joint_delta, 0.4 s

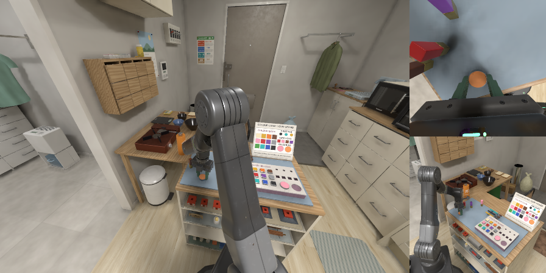R joints -61 38 91 0 50 51, 344 386 31, 0 0 -100, 17 -99 0, 42. Torso joints 335. Base. Camera -97 54 639, 69 50 -52, 58 -81 0

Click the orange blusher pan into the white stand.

R520463504500533490490 B500500500
